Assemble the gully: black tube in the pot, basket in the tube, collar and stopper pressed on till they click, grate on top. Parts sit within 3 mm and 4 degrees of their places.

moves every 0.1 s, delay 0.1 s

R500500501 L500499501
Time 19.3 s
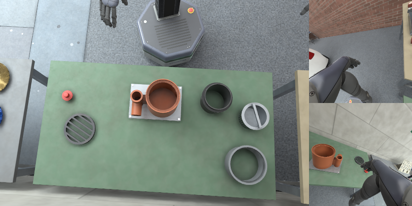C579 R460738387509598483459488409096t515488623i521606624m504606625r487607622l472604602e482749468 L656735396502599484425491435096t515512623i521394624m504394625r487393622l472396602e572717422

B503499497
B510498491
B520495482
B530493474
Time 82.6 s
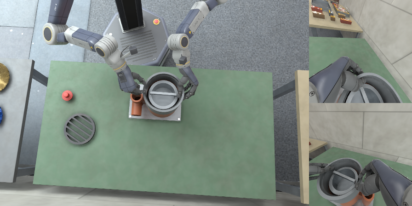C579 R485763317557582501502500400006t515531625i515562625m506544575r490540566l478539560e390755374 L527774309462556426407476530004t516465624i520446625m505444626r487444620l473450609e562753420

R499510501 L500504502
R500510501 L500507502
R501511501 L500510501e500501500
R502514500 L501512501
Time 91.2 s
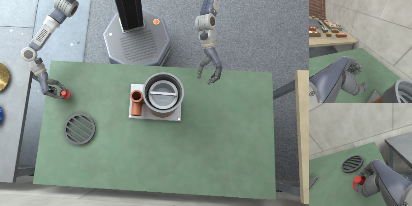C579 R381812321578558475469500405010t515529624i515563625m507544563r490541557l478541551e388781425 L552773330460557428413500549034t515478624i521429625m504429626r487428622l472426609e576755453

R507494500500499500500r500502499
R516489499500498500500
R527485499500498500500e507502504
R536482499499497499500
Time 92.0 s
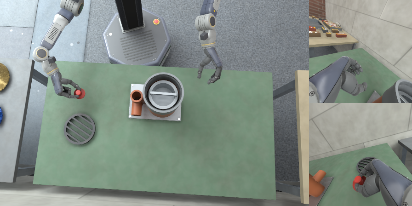C579 R405801319580557481477500403010t515529624i515563625m507545563r490543556l478541551e394783427 L552773330460557428413500549034t515478624i521429625m504429626r487428622l472426609e576755453

R548481497499496500500
R547481497499496499500e500500497
R547482498500495499500
R546482498500495499500
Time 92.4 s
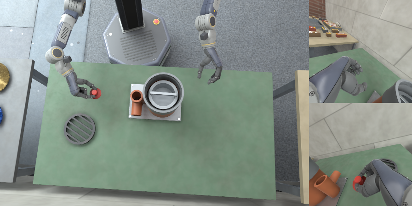C579 R426793318581557486483499401010t515529624i515563625m507545563r490543556l478541551e397784427 L552773330460557428413500549034t515478624i521429625m504429626r487428622l472426609e576755453

R547482497499496500500 L499499501
R547482497499496500500
R547482497500496499500
R546484497500496499500e490493476
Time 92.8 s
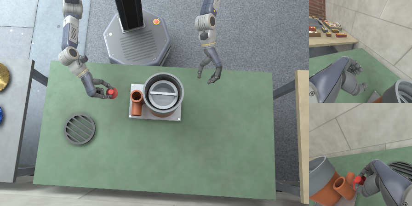C579 R448785316582557491490499400010t515529624i515563625m507545563r490543556l478541551e395783421 L552773330460557428413500549034t515478624i521429625m504429626r487428622l472426609e576755453

R543489498499497500500e493494477
R539495499499498500500
R532501499500498499500
R525506499
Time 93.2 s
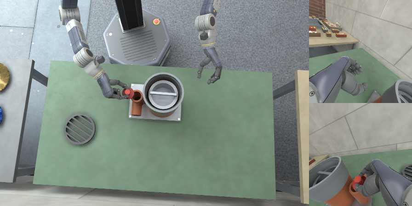C579 R466781315582557495495499400010t515529624i515563625m507545563r490543556l478541551e393781412 L552773330460557428413500549034t515478624i521429625m504429626r487428622l472426609e576755453

R517506500
R510504501
R504502501
hold
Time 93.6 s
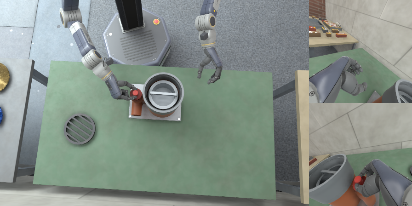C579 R473784315583556496496499400010t515529624i515563625m507545563r490543556l478541551e395781409 L552773330460557428413500549034t515478624i521429625m504429626r487428622l472426609e576755453

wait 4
R498499500
hold
hold
hold
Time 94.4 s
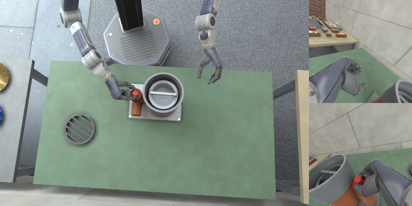C579 R473784315583556496495499400010t515529624i515563625m507545563r490543556l478541551e395781409 L552773330460557428413500549034t515478624i521429625m504429626r487428622l472426609e576755453

R500500501500500501500
R501502500
R501507500
R499512501
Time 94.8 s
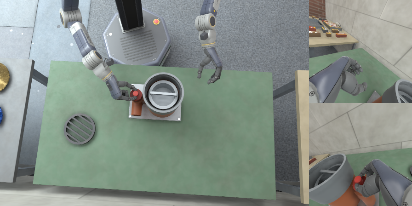C579 R473785314582557496495499400010t515529624i515563625m507545563r490543556l478541551e395781408 L552773330460557428413500549034t515478624i521429625m504429626r487428622l472426609e576755453

R499512501
R499508501
R500504501
hold
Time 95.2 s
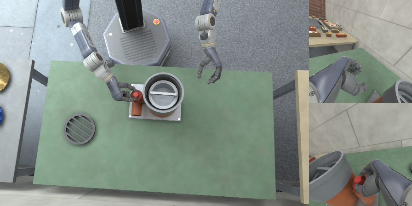C579 R473790314582557496495499400010t515529624i515563625m507545563r490543556l478541551e395781410 L552773330460557428413500549034t515478624i521429625m504429626r487428622l472426609e576755453

hold
R499499501t503519494
R499500501t504524492i504477491
R499502501t506537483i508464481m500500501r500500501l500500501
R499504501t506544476i509458474
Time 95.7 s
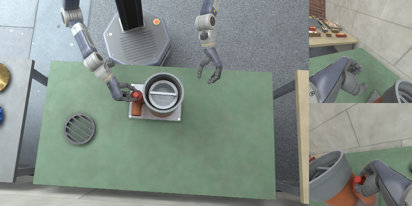C579 R473790314582557496495499400010t515529624i515563625m507545563r490543556l478541551e396781410 L552773330460557428413500549034t515478624i521429625m504429626r487428622l472426609e576755453

R500506501t506545475i510457473m500501500
R499509501m500500499r500500499l500500499
R499513500i510456473m500500499
R500517500t505543476
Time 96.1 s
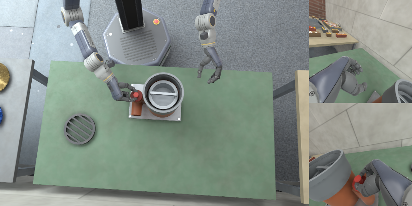C579 R473791315583556495495498400008t517531623i515564625m507545563r490543557l478542552e396782411 L552773330460557428413500549034t515478624i521429625m504429626r487428622l472426609e576755453

R500519500
R500521500e499500501
R500522499e499500500
R501522499
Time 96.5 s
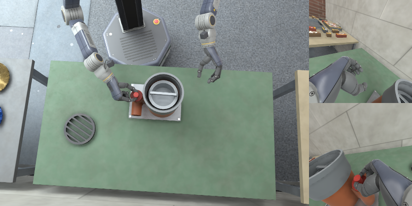C579 R473792315583555494495496400008t520531623i516564625m507545563r490543556l478542551e396782412 L552773331460557428413500549034t515478624i521429625m504429626r487428622l472426609e576755453

hold
hold
R501516499
R501511499
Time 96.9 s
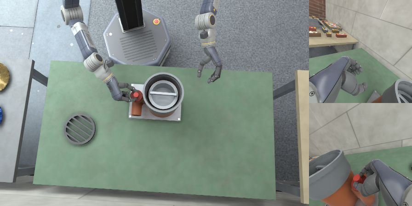C579 R473792315584555494495496400008t521531623i517563625m507545563r490543556l478542551e396782412 L552773331460557428413500549034t515478624i521429625m504429626r487428622l472426609e576755453

R501506499
R501501500
R501499500
R500497499
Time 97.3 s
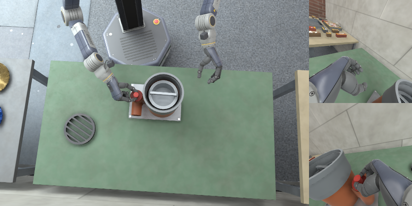C579 R473792315582556495496498400008t519531623i515564625m507545563r490543556l478542551e396782411 L552773330460557428413500549034t515478624i521429625m504429626r487428622l472426609e576755453

R500497500
R500497500
R499497499
Rt506544475
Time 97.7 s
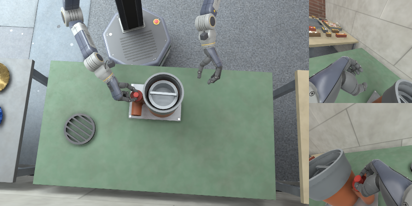C579 R473791315582557496496499400008t517531623i515564625m507545563r490543556l478542551e396782411 L552773330460557428413500549034t515478624i521429625m504429626r487428622l472426609e576755453

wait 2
R499496499t502524491i504475491
R498495500t499500500i500499500
R492490500t500499500i500502500
R483484500t500498499i500503499
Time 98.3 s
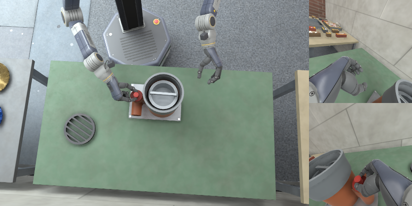C579 R473790315582557496496499400011t516529624i515565625m507545563r490543556l478542551e396781410 L552773330460557428413500549034t515478624i521429625m504429626r487428622l472426609e576755453

R470482498500502501500t501498499i500504499e490497501
R462485495501503503500t500491500i500508500m500499503r500499502l500499501e487496500
R459497487502506505500t499484501i500516501m500499507r500497503l501498505e489496497
R458511480502509506500t499481501i500519501m500498507r500498506l501499504e491496496
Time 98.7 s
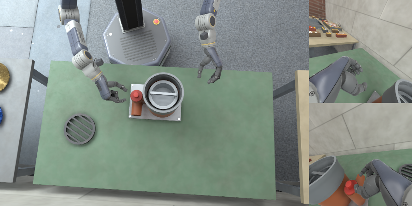C579 R459784312580559493491499400020t516523623i515572624m507544564r490542557l478541551e392780411 L552773330460557428413500549034t515478624i521429625m504429626r487428622l472426609e576755453

R458519477502510507500i500512501m500500506r500499504l501498504e491496495
R458520477502510507500i500505500m500500505l501499504
R458520477503510507500r500500502l500500504
R458520477503510508500r500500502
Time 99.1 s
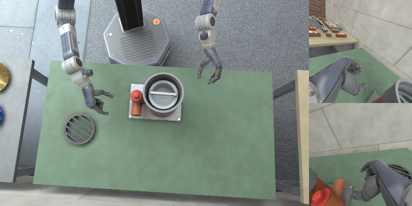C579 R440792302572568484476502403043t515507624i515587625m507543573r490540562l479539557e388779409 L552773330460557428413500549034t515478624i521429625m504429626r487428622l472426609e576755453

R459521478502510508500r500500502
R459521477502510508500t499500500r500500502l501500501e492491488
R459520477502510507500r500500502e491490485
R459519477502510507500r500500502e494490484
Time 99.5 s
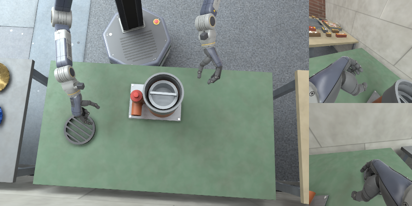C579 R421802291560576477462502407044t515506624i515587625m507543574r490540564l479539560e385776405 L552773330460557428413500549034t515478624i521429625m504429626r487428622l472426609e576755453

R462519479502510507500e496491484
R466518481502509507500
R473516485501507505500
R480514489501505504500
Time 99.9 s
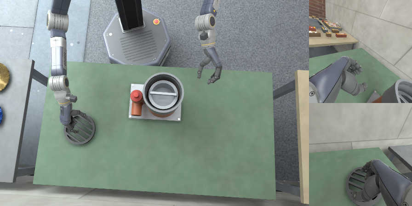C579 R405811281549582472450501414044t515506624i515587625m507543574r490540566l479539560e383772398 L552773330460557428413500549034t515478624i521429625m504429626r487428622l472426609e576755453

R487512493501504503500
R492508496
R496504499500501501500
R499500501
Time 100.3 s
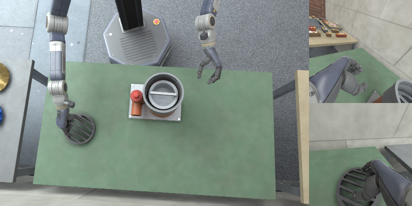C579 R399816278545584471446500416044t515506624i515587625m507543574r490540566l479539560e383770394 L552773330460557428413500549034t515478624i521429625m504429626r487428622l472426609e576755453

hold
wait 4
R501499501
hold
hold
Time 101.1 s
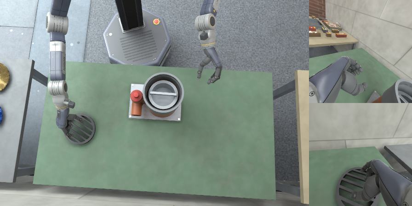C579 R399816278545584471446500416044t515506624i515587625m507543574r490540566l479539560e383770394 L552773330460557428413500549034t515478624i521429625m504429626r487428622l472426609e576755453

hold
R500507501
R500514502
R501516502
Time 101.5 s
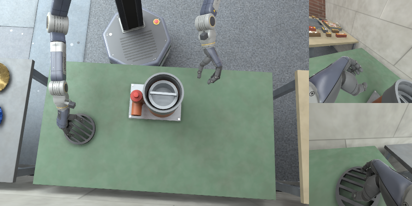C579 R399818278545584471446500416044t515506624i515587625m507543574r490540566l479539560e384770394 L552773330460557428413500549034t515478624i521429625m504429626r487428622l472426609e576755453

R500515501
R499512501
R500507501
hold
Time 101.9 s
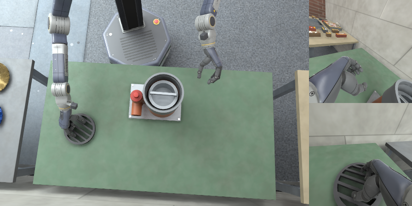C579 R399824278545584471446500416044t515507624i515587625m507543574r490540566l479539560e385770393 L552773330460557428413500549034t515478624i521429625m504429626r487428622l472426609e576755453

R500500501
Rt500499500
hold
Rt500504500i500496500
Ri500495500
Rt500504500i500495500
Rt500501500i500499500
Rt500511500i501488500m500500499r500500499l500500499
Rt501522497i502477497m500500497r500500497l500500497
Rt502530495i503471495
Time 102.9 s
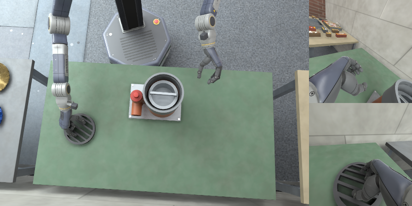C579 R400825278545584471446500416038t515510624i515583626m507543573r490540565l479539559e385770393 L552773330460557428413500549034t515478624i521429625m504429626r487428622l472426609e576755453

Rm500500497r500500497l501500497
R500497501t502530494i503470494m500500497r500500497
R500490501t501530494m500500497r500500497l501501498
R500482501m500500497r500500497l500500498
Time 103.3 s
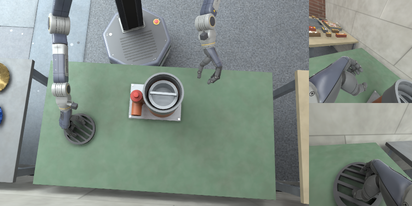C579 R400825278545585471446500416037t515511624i515583625m507543569r490540561l479539556e385770393 L552773330460557428413500549034t515478624i521429625m504429626r487428622l472426609e576755453

R500477500e494496500
R500478500t506530495m500500497r500501497l500500498
R499483502
hold
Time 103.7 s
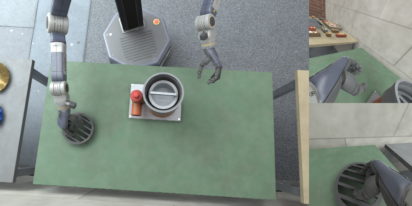C579 R400818278545585471446500416037t512511624i515583625m507543565r491541558l479540553e384770394 L552773330460557428413500549034t515478624i521429625m504429626r487428622l472426609e576755453

Rt506530494m500501498r499501499l500501499
hold
hold
Rm500501499r500501499l500501499
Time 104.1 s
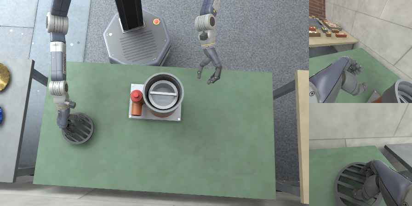C579 R399818278545585471446500416037t514511625i515583625m507544563r490541557l478541552e383770394 L552773330460557428413500549034t515478624i521429625m504429626r487428622l472426609e576755453

hold
R500494501
hold
hold
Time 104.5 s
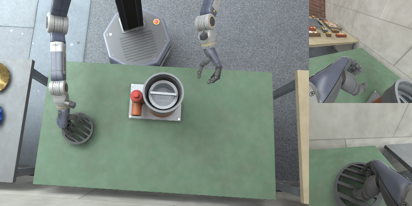C579 R399817278545585471446500416038t514511625i515583625m507545562r490542556l478542551e383770394 L552773330460557428413500549034t515478624i521429625m504429626r487428622l472426609e576755453

hold
R506489504
R513481506500499501500
R520473508500497501500
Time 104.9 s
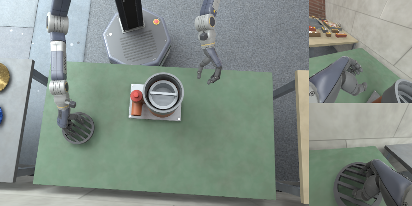C579 R401815279545585471446500416038t514511625i515583625m507545562r490542556l478542551e384770395 L552773330460557428413500549034t515478624i521429625m504429626r487428622l472426609e576755453

R527468511500496500500
R533464513500495500500
R537463513500495500500e501499497
R538463513500494500500e501497494
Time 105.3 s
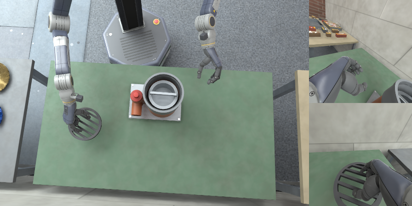C579 R414803283546585474451500413038t514511625i515583625m507545562r490542556l478542551e385771396 L552773330460557428413500549034t515478624i521429625m504429626r487428622l472426609e576755453

R538463514500494500500e502496491
R537463514500495500500e502494489
R537463513500495500500e503492486
R538463513500494500500e504491484
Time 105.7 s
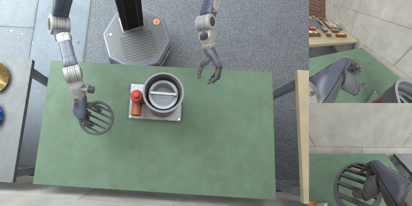C579 R431788288547585478458500409038t515511625i515583625m507545562r490542556l478542551e386770393 L552773330460557428413500549034t515478624i521429625m504429626r487428622l472426609e576755453

R538463514500494500500e505490482
R537463514500494500500e506488480
R537464513500495499500e507486478
R537464513500495499500e509484477
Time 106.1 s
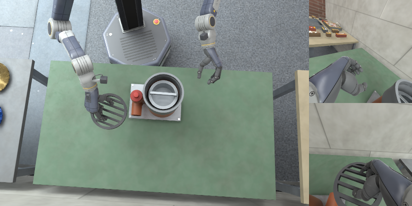C579 R448773294549585482466500406038t514511625i515583625m507545562r490542556l478542551e388766386 L552773330460557428413500549034t515478624i521429625m504429626r487428622l472426609e576755453

R538466514500494500500e512483477
R540470515500494500500e515484478
R543478516500494500500e518486481
R545486516500493500500t506530494i503470494r500501500e521489484
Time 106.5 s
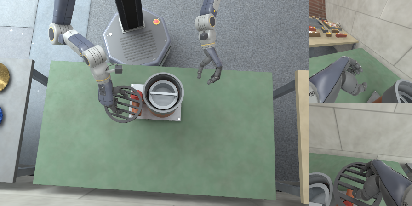C579 R466761300550585487474501403038t515511625i515583625m507545562r490542556l478542551e393760376 L552773330460557428413500549034t515478624i521429625m504429626r487428622l472426609e576755453

R547493516500493500500e523491487
R547496517500494500500e524492488
R546496517500494500500e525491489
R542497516500494500500e524492491
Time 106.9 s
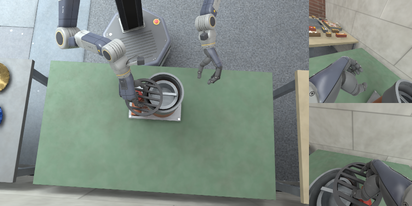C579 R487760307551586492484501401038t517511625i514583625m507545562r490543556l478542551e403756370 L552773330460557428413500549034t515478624i521429625m504429626r487428622l472426609e576755453

R537498514500494500500t502530494e522493493
R529502511500495500500e517496496
R522504508500497499500e512498499
R513505506500498499500e508500501
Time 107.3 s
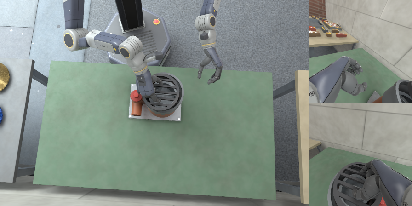C579 R503761312551586497492501400038t515511625i514583625m507545562r490543556l478542551e413753367 L553773330460557428413500549034t515478624i521429625m504429626r487428622l472426609e576755453

R506504504e504501501
R501501503e501501500
hold
hold
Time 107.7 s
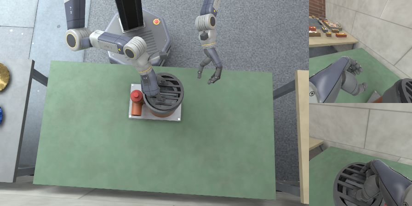C579 R507764313552586498493501400038t515511625i514583625m507545562r490543556l478542551e415754368 L553773330460557428413500549034t515478624i521429625m504429626r487428622l472426609e576755453

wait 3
R497497501
hold
hold
R498496502
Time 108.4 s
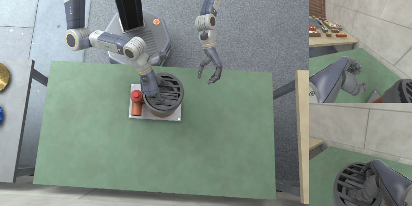C579 R506764313552586498493502400038t515511625i514583625m507545562r490543556l478542551e415754368 L552773330460557428413500549034t515478624i521429625m504429626r487428622l472426609e576755453

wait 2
R497497502499499500500
R496498502498498500500
R496503502499498500500
R497507502
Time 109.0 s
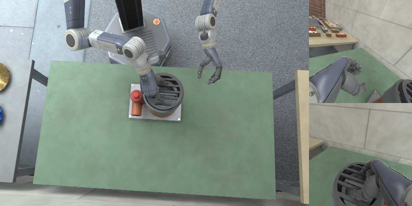C579 R506765313552586497495500400038t515511625i514583625m507545562r490543556l478542551e414755369 L553773330459557428413500549034t515478624i521429625m504429626r487428622l472426609e576755453

R498507501
R498504501
R498500501
hold
